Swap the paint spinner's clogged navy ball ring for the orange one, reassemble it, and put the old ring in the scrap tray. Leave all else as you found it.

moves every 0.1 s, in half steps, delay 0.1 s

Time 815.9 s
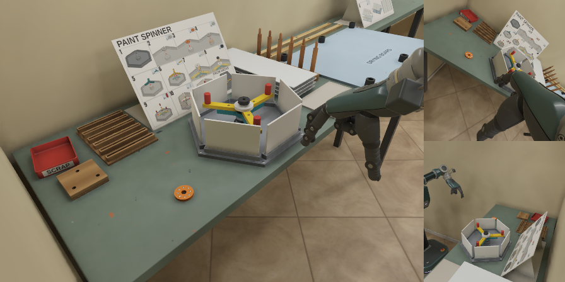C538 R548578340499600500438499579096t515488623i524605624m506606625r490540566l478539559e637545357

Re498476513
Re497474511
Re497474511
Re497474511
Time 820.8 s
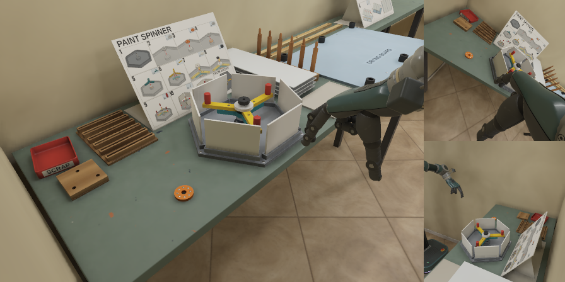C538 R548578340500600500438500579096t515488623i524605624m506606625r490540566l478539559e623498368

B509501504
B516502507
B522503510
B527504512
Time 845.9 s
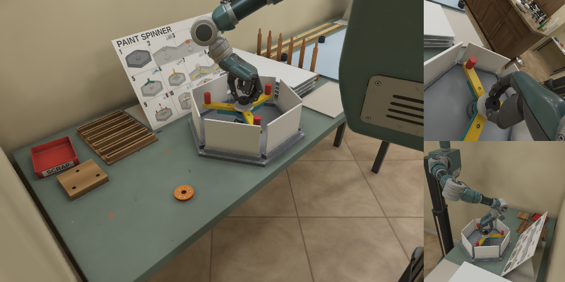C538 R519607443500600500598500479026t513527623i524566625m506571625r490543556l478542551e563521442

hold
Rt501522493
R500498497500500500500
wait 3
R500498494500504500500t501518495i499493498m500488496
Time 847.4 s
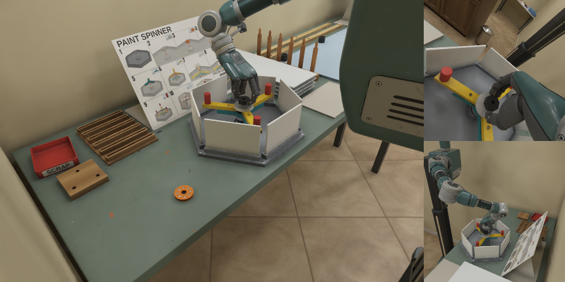C538 R519607443501600500562500421038t513521624i524572625m506576626r490542557l478542552e568524443

R501498499500608500500i500502500m500499500r500498506l500498505
R501498499500610500500l500499503e584492498
R503498497499610501500r500500504l500500503
R503498497500608500500r500500502l501500502
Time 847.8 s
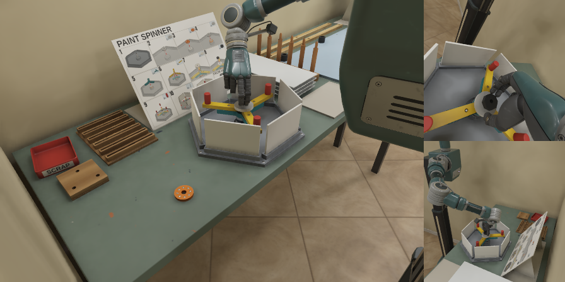C538 R518607443501600500489500401042t515519624i524575625m506575625r490540563l478539557e582524443

R503498497500608500500r500500502
R500498497501608501500e588480480
R502498496501606501500r500500501l500500501
R502498496501588501500
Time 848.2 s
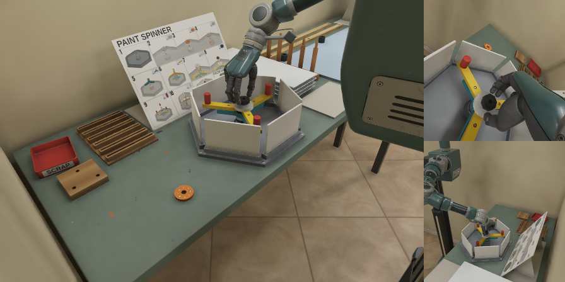C538 R519607443501600500423500436042t515519624i524575625m506575625r490541565l479539558e601521440

R502498496501568501500
R499498496500558500500
R499498496500556500500
R500498494500552500500
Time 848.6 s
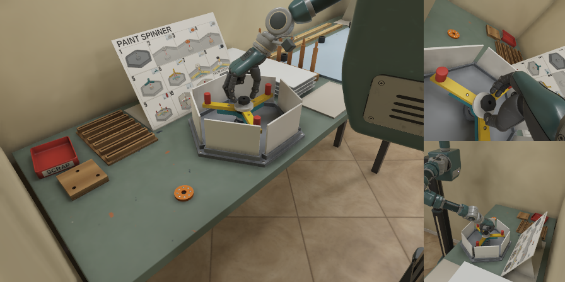C538 R519607443500600500402501481042t515519624i524575625m506575625r490541566l478539559e610518437

R502498493499548501500
R500498494499548501500
R500500494499548499500
R500500494499552499500
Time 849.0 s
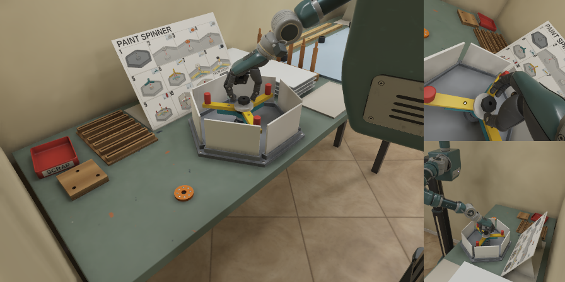C538 R519607443500600500401500516042t515519624i524575625m506575625r490541566l478539559e613517436

R500500494500558500500
R499500496500562500500
R499500499501570499500
R499500499501586499500e457520516
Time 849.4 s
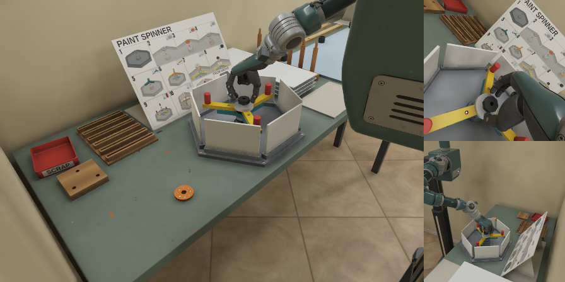C538 R519607443500600499416500554042t515519624i524575625m506575625r490541566l478539559e612519436

R499500499500600500500
R499498499500608500500
R500500497500610497500
R500500497499610496500e406536514
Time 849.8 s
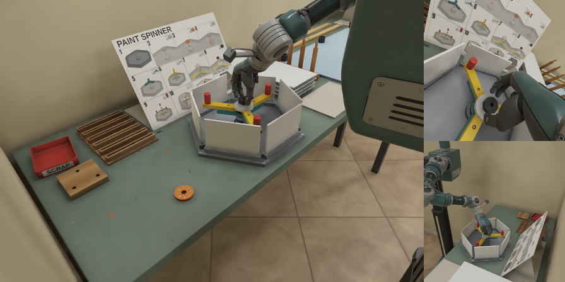C538 R519607443499600500472500596042t515519624i524575625m506575625r490541566l478539559e601524440

R502502496499610496500
R500500497500610497500
R502500496499610499500e426532498
R503500497499610499500
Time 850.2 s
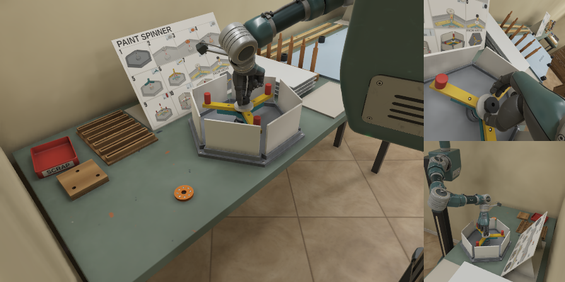C538 R518607443499600501547500588042t515519624i524575625m506575625r490541566l478539559e583532441

R503498497497598497500
R502500496497558497500
hold
R502498496500502500500
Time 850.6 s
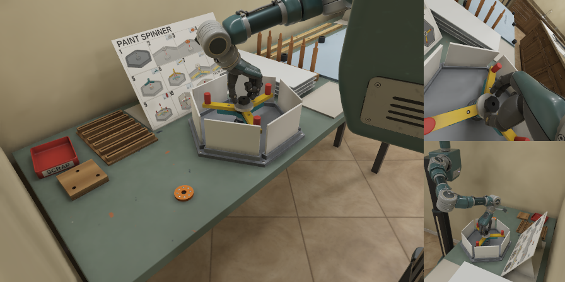C538 R519607443500600500586500552042t515519624i524575625m506575625r490541566l478539559e574537440

hold
hold
R499500499500498500500t500503500i500497500m500496500
Rt500504500i500496500m500495500
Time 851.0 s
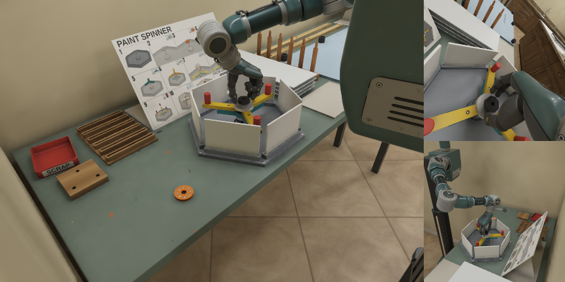C538 R519607443500600500586500551042t515519624i524575625m506575625r490541566l478539559e574538440

R500500497500496500500t500504500i500496500m500495500
R502498496500496500500t500503500i500496500m500495500
R502498496500494500500t500503500i500496500m500499499
R500498497500490500500t500499500i500496500m500500499
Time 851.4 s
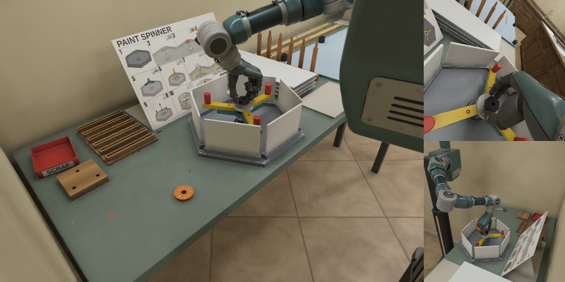C538 R519607443500600500585500553033t515522624i524570625m506570626r490541566l478539559e574537440

R500498497500476500500i500496500
R500498497501460501500t500501500i500501500e515484505
R500498497501430501500t501510498i499496499m500495499r500500499l500500499
R500498497501404501500t502519496i499492498m500491498r500500497l501500497
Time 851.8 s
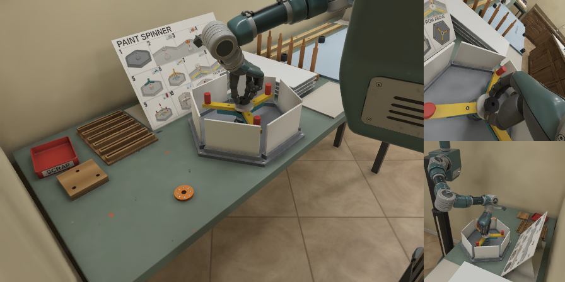C538 R519607443500600500571500570032t515522624i524568625m506571625r490541566l478539559e576536441

R502498496501390501500t501518496i499492498
R503498497501386501500t500519495i499492498m499492497r500500497l501501497e586458501
R503498497501384501500t499521493i499491497m499491496r500500497
R503496500501384501500t498523492m500490496l500500498
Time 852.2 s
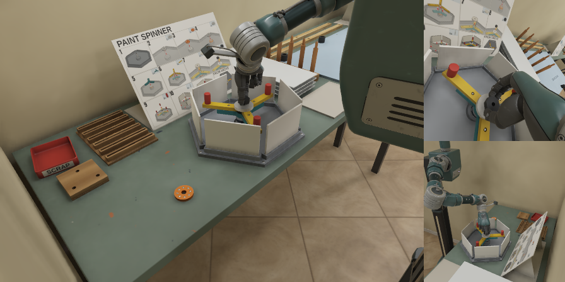C538 R518607442500600500502500600026t518526624i523565625m506568624r490541562l479540556e589530441

R503496500501384501500t498522493m500491497r500500497l500500498
R504496502501388504500l500500498
R503496503501402504500t497522493r500501497l500501498
R503496503501416501500e539468488
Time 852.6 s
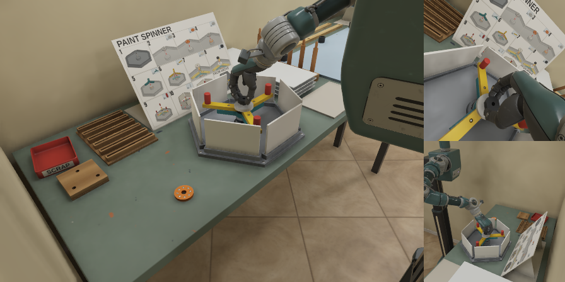C538 R519607442500600499429501570025t518526624i524565625m506568625r490540559l479540553e607522438

R501496504501424501500
R500496506500436503500t496521493m500490496r499501499l500501499
R501494507501448504500
R500494508503454503500
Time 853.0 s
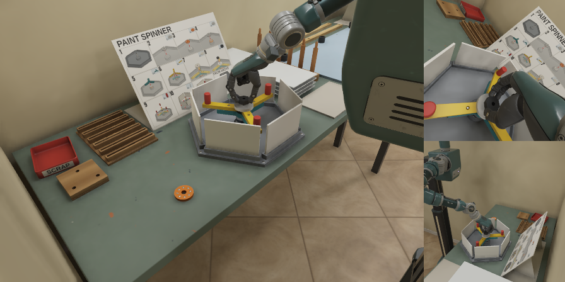C538 R519608442501600499404501527025t518526624i524565625m506568625r490542557l478542552e613517436

R498494507501454501500r500501499
R497496508501454501500
R498496510501452501500
R497494508501450501500t494521493
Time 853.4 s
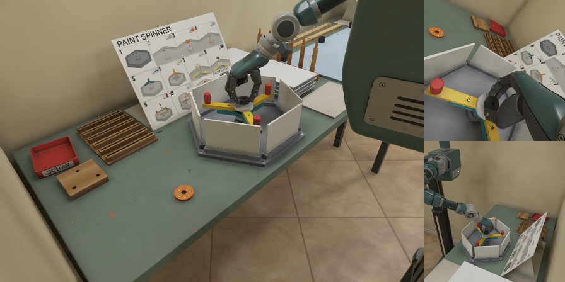C538 R519608441501600500400501494025t518527624i524565625m506568624r490543556l478542551e612516437

R495494510501448501500
R495496510500448503500
R494496508500430503500
R494496508501406501500
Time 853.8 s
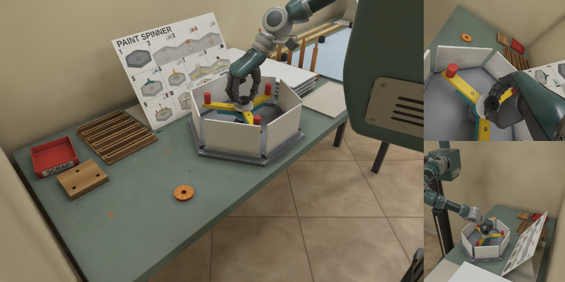C538 R520608441501600499410500457025t518527624i524566625m506569625r490543556l478542551e608518438

R493496507501390501500
R493496507500386503500t494520493
R491496505500386503500
R490496504501386501500e398516511
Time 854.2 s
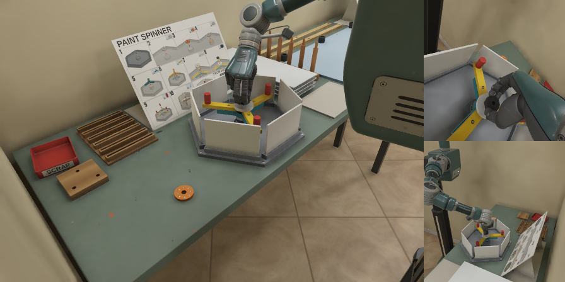C538 R520607442500600500466500406025t516528623i524566625m506570625r490543556l478542551e594522442

R490496501501384501500t495518494i498489497m500487496e399506507
R492496500500384500500e408504502
R490496498500384500500
R492498497503384500500e431494497
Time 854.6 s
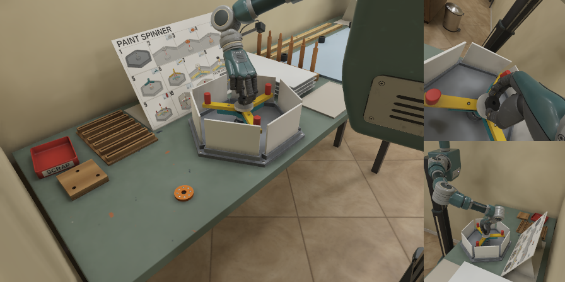C538 R520607443500600499545499411025t514528623i524566625m507570625r490543556l478542551e576524443

R493498496501384501500e446490496
R495498494501386501500e456486497
R496498493500418500500
R497498491501460499500
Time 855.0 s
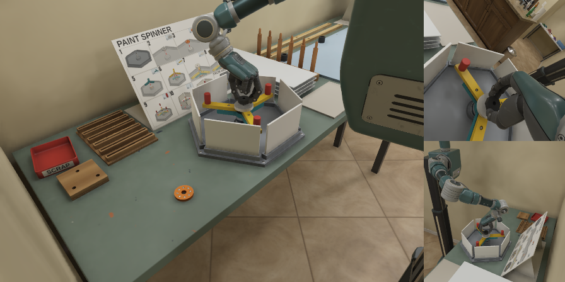C538 R519607443500600500595500470025t513528623i524566625m507570625r490543556l478542551e565522442

R497498491t499519494i499491497m499487495
hold
R502498496
hold
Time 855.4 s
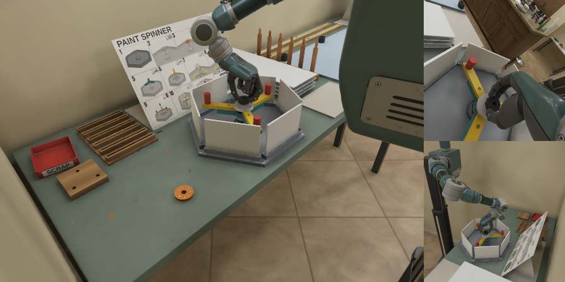C538 R519607443501600500598500479025t513527623i524565624m507570625r490543556l478542551e563522442

hold
Rt500520494
hold
R500498497
hold
Rt501521494i498492498
hold
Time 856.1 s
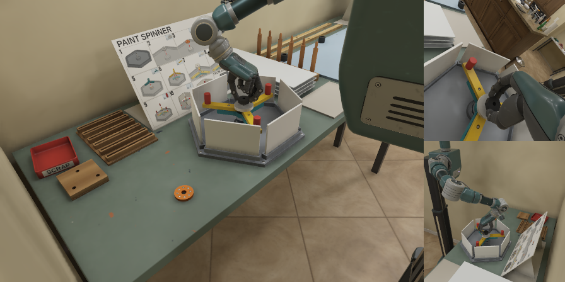C538 R519607444500600500598500479025t513527624i523565624m506569625r490543556l478542551e564522442

Rt501513497i499495499m500492498
R499498493500504500500t500502500i500499500m500499500
R497498491500508500500t500499500i501501500m500501500
R497498491500516500500t500499500i500501500m500501500
R499498493500534500500t500498500i500502500m500502500
R500498494500566500500t500498500i500502500m500502500
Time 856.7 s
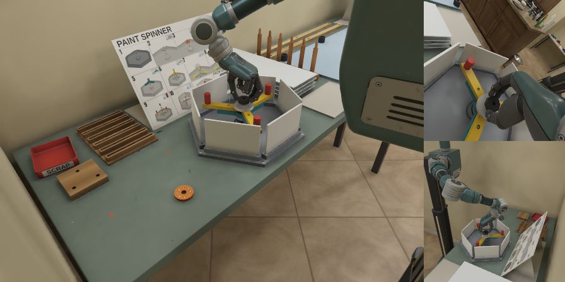C538 R519607443500600500596500473029t513525624i524566625m507571625r490543556l478542551e564522442

R499500496500594500500t500495500i500506500m500505500r500499502l500499502e524510502
R500500497500608500500t501495500i499507500r500499504
R500498497500610500500i499506500m500501500r500497505l501498505
R501498499499610501500t501498500i499502500r500499506l500499504
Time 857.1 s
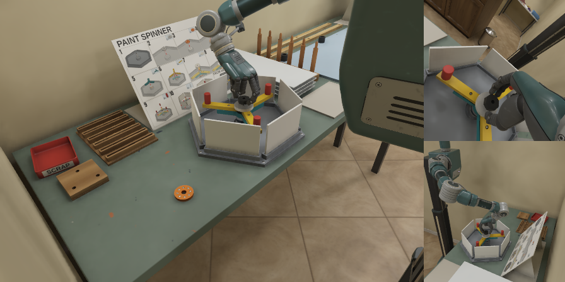C538 R518607443500600500565500424039t513521624i524573625m507576625r490542558l478541553e569524443

R501496499499608501500l500500503e575496501
R501498499500608500500r500501503l500500502
R503498497500608500500r500500502
R503498497500608500500r500500502l501500501
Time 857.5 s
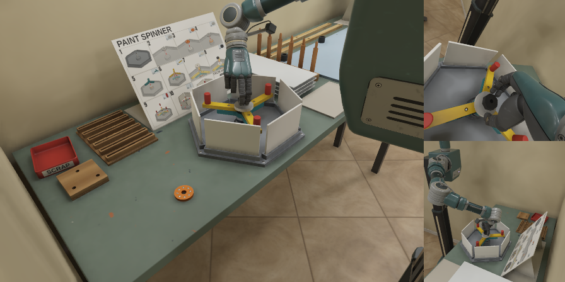C538 R518607443500600500493500400042t514519624i523575625m507575625r490541564l478540557e584524443

R503496497500608500500l501500501e591480483
R500498497500608500500r500500501
R500498497501602501500l500499501
R500498494501584501500
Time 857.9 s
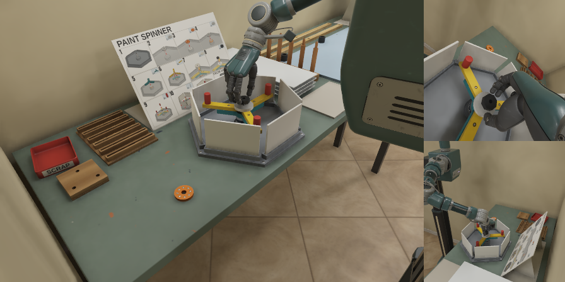C538 R519607443501600500425501433042t514519624i523575625m507575625r490541566l479540559e602520440

R500498494501566501500
R500498494500558500500
R502498496500556500500
R500498494499552501500
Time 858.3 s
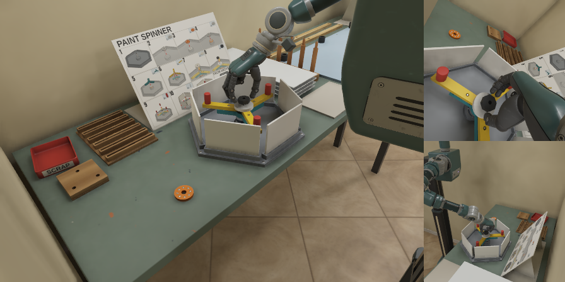C538 R519607443501600500402501480042t514519624i523575625m507575625r490540566l478539559e611518437

R500498494499548501500
R499500493500546500500
R500500494500548500500
R500500494499554499500
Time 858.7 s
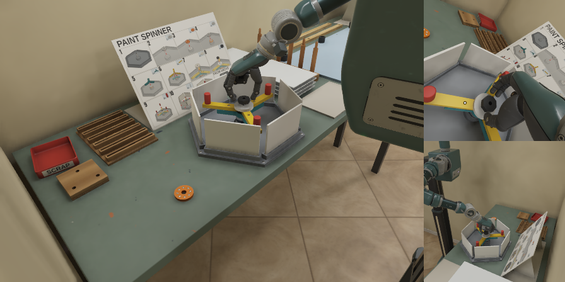C538 R519607443500600500401500515042t514519624i523575625m507575625r490540566l478539559e613517436

R500498497499560499500
R499498496500564500500
R500500497501576499500
R499500499501594499500e450518520
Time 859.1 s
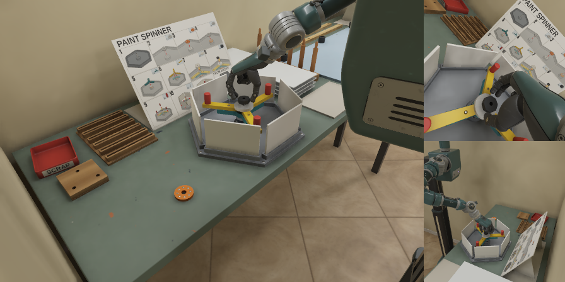C538 R519607443500600499415501553042t514519624i523575625m507575625r490540566l478539559e612519436

R499500499500606500500
R499498499501608499500
R500502497500608497500
R500502497500610497500
